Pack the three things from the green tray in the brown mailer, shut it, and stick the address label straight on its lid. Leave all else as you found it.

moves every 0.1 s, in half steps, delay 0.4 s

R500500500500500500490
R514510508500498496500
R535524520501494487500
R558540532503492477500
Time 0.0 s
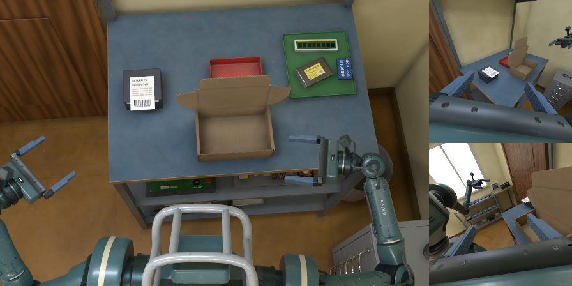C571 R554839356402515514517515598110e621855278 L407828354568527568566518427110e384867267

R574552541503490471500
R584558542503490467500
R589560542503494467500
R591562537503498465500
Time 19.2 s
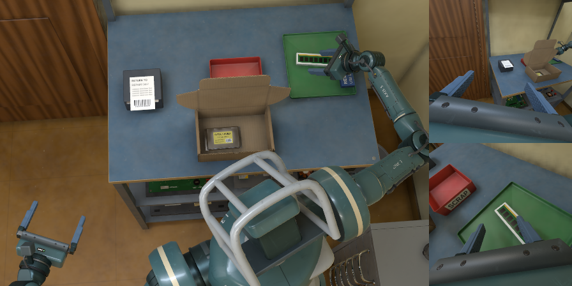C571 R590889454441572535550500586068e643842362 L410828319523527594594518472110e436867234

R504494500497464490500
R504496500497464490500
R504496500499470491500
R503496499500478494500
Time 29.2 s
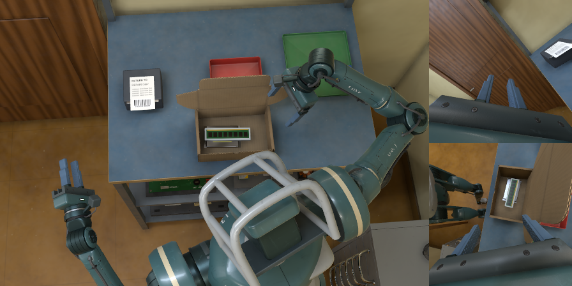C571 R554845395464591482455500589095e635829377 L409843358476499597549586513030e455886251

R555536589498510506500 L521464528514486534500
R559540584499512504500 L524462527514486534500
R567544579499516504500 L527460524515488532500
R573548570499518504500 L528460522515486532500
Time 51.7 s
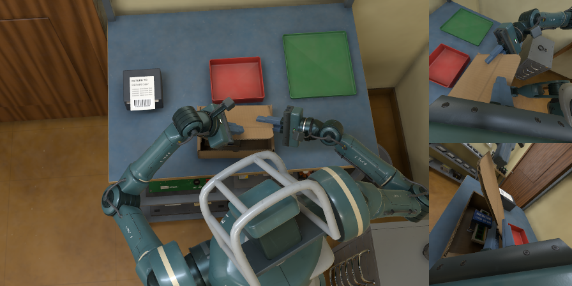C571 R538869394408527527496423564008e644862329 L527850377565574518527500404000e443853329

R499498502503504503500 L500558494502474494500
R500500500503502503500 L498566506502476494500
R500500500503502503500 L497572518500478496500
R500500500505502504500 L496572533498480499500
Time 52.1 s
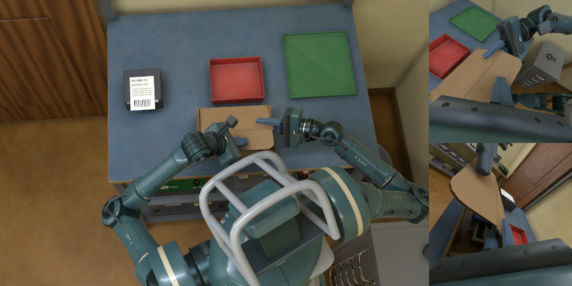C571 R538870393407527526494422562008e644862328 L530858372563571532544501410000e442861322

R501504498509502504500 L494562541497484501500
R500508494514502503500 L494546530499490502500
R499510491516500504500 L493534517499494502500
R500510489516500504500 L496522505
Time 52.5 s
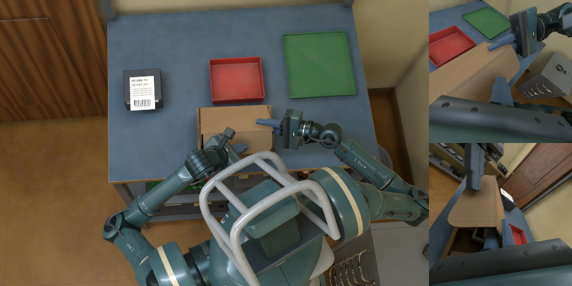C571 R538871393407526527495419559008e644863326 L530869373560566545559501420000e442870313

R500510489514498503500 L496516500
R500512489514498503500 L495510496499500502500
R499514491514498503500 L497504492499502502500
R499514491514498502500 L496500490
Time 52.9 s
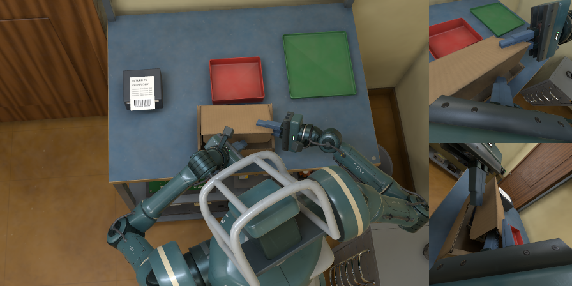C571 R538873392408522531496414551008e642866322 L530877379557566549565500424000e444873310

R497514490514496502500 L497498490
L497498497
hold
hold
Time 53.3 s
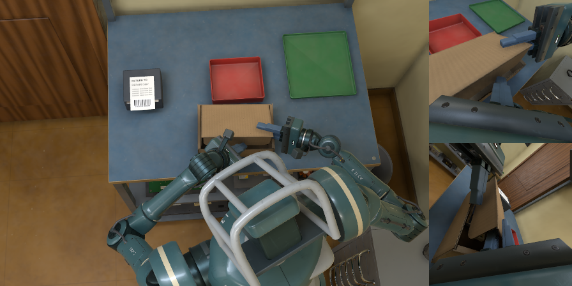C571 R538875391408517534498409541008e639869316 L530880377556567548565500424000e444874308

L495484496500508500500
L493468491499514502500
L486452507499520504500
L481446531496524505500
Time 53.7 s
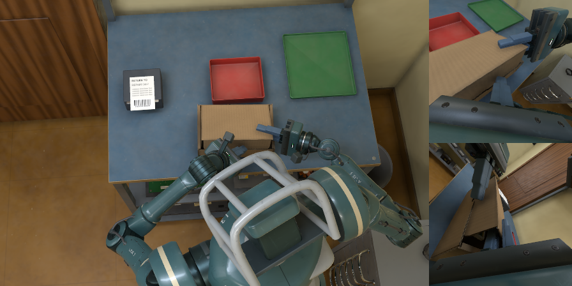C571 R538876390407515534498406535008e637871313 L530879375557567548565500424000e443874308

L478452556496526505500
L479464574499526504500
R499504493500496500500 L487488585502524501500e521468549
L497512578500522500500
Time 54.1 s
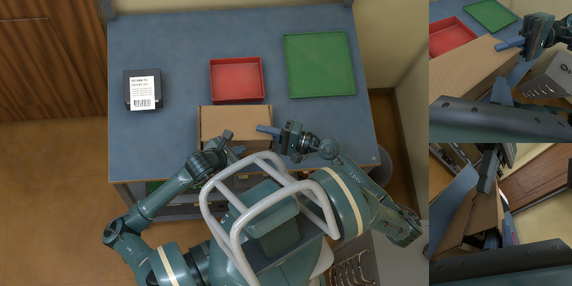C571 R538877390407515534497406535008e637871313 L529874375560568543558500419000e441870311

R501502498 L499528562500516500500
L497534544500512500500
L497536523502508501500
R501502498500500500510 L500532506
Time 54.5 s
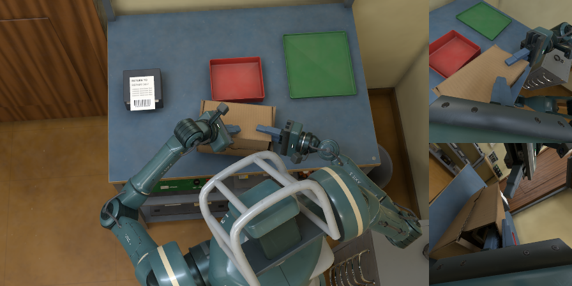C571 R538877390407514534498406535008e636871313 L525867388564571529542500409000e442860323

R501502498498498499507 L501520498
R500500500496498500519
R502500501496500500500
R506500500496500499500
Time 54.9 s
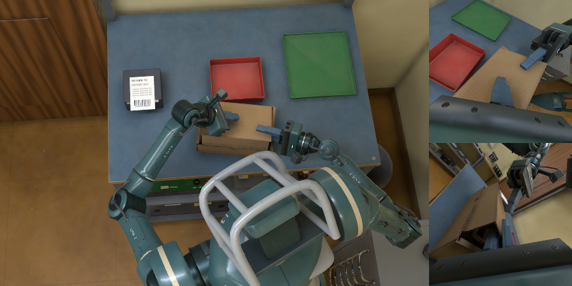C571 R538877390407514534498406535008e636871313 L525873398567571523532500405000e446859327

R521496496
R537494493
R548494489 L499506497497500501500
R551494490
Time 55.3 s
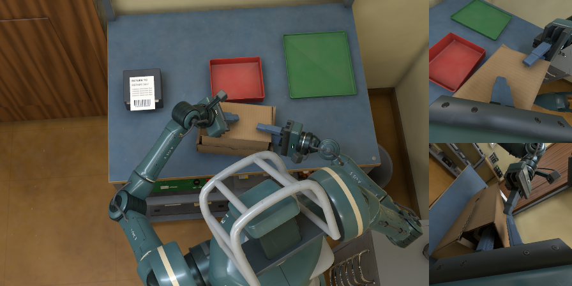C571 R538877390407515533498407537030e637871313 L525875398567570523532501405000e446860326

R556492490 L499508497
R558492491 L500510496
R554488494 L500518494
R550482499 L499526491
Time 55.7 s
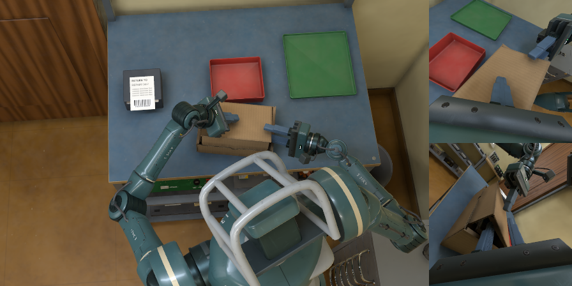C571 R545876388407516533497408538030e639868308 L525875398567570523532501405000e446860326

R540476503 L500530489
R530472506 L499528491
R520470508 L500524494
R516474509 L500522496
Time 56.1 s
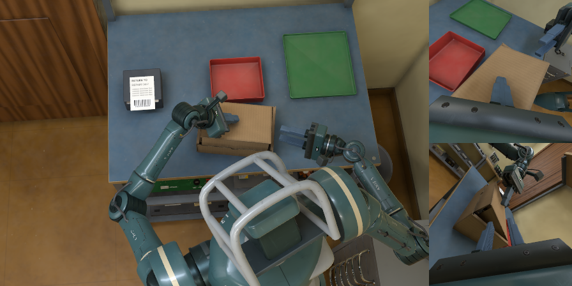C571 R557874386407516533497407538030e639864300 L525876398567570523532500405000e446860326

R512478507 L499520497
R509482506 L499518497
R505488504
hold
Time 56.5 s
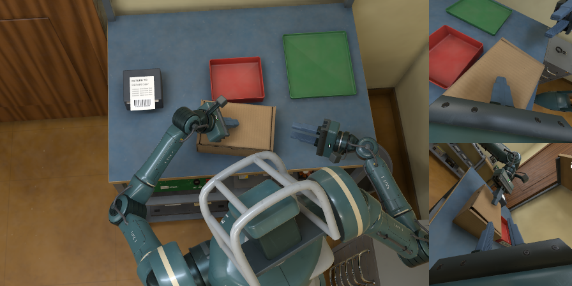C571 R564868387407516533498408538030e641862298 L525881396567570523532500405000e446863324

hold
hold
R483510515489500500471 L486498498506502502532
R468520532480498501500 L470478499516506502500
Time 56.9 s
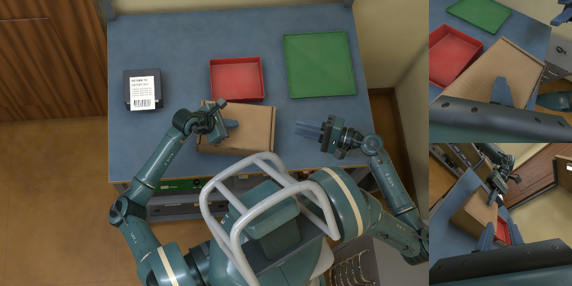C571 R566864388407516533498407538030e642861299 L525882396568570524532501405000e446863323

R456522545473496498500e533482595 L454460501527510498500
R454520546469494496500e534470608 L450454501534514496500
R456516545465496495500 L441460502536514497500
R461514543464496494500 L433466501537512500500
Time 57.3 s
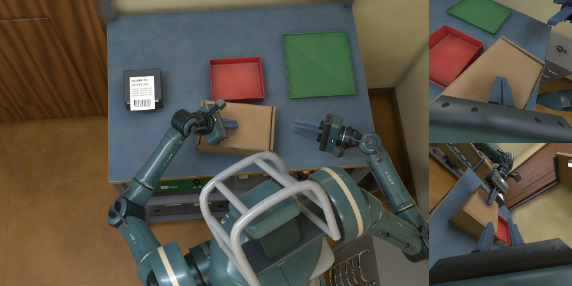C571 R564866390407517532498409542025e643861301 L523882396568569525531504405006e445863323

R468510537464498492500 L424474502538510502500
R474508533465498490500 L419480502537510504500e464506451
R478504528465498490500 L414486500536508506500
R480502524466498488500 L409492500538506509500
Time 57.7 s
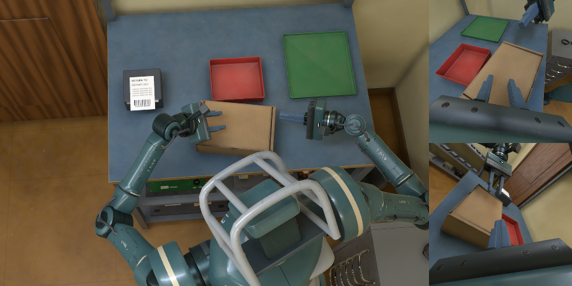C571 R554870400406526524494422562000e649856323 L512873397571561534523526406032e437863316

R482500519466498488500 L407496501539506511500
R483496515466500488500 L405500501538504513500
R484494513468500489500 L403504500536502517500
R484494509468498489500 L402506502536500517500
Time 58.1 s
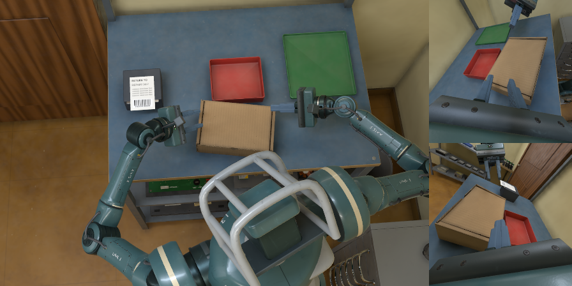C571 R549871407408537514488440579000e651846342 L495869397572552546516551416032e429863306

R485494505467498487500 L400510503534500518500
R488494504467500487500 L400516503533498520500
R491494501468502487500 L401530510531496519500
R494498500468502487500 L411544518526494515500
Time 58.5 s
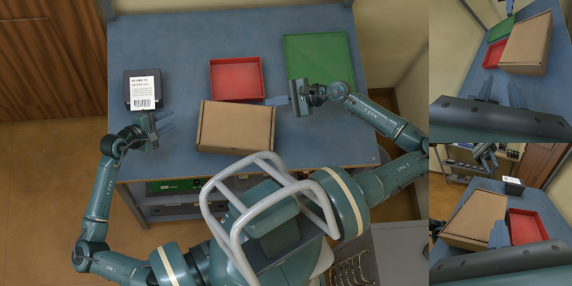C571 R545870410412547503483462591000e649837356 L475869397568545557508573433032e423863295

R498500499474502490500 L442548531514492503500
R501500498480504492500 L479542537500492494500
R503500499 L500524528
R502500501496500499500
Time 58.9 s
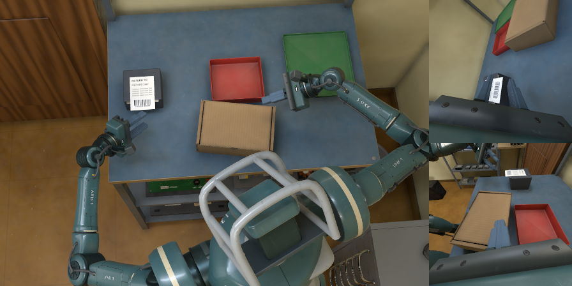C571 R543869410417554491481487597000e644839362 L454874399562539569499587451032e421864287

R500500500
hold
hold
hold
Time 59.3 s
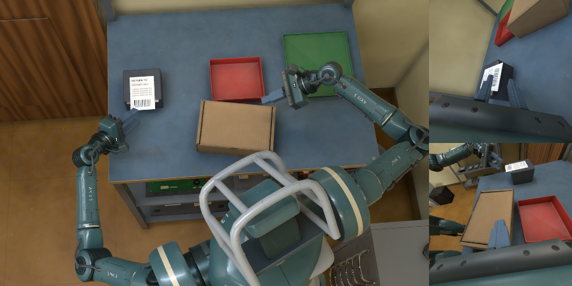C571 R544869410419557486483500599000e642840365 L449881405559536572503588453032e424867290

L509506516
L516508530500502500500
L518508535
L514504529
L510504523
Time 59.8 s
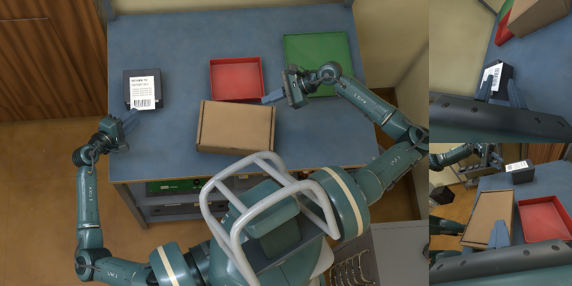C571 R543869410419557486483500598000e641841365 L449880405559536572503588453032e424867290

L507500520500500500490
L504494510
L503488499500500500478
L500486496
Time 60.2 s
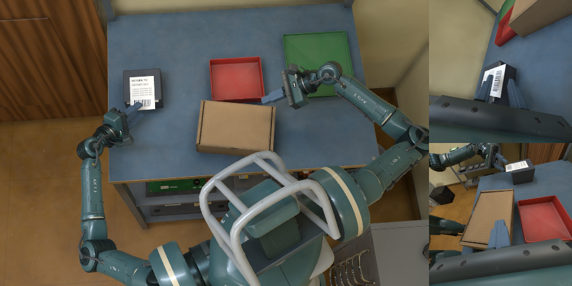C571 R543869410419557486483500598000e641841365 L452882411560536571502588453032e427867297

L500488496
hold
hold
hold
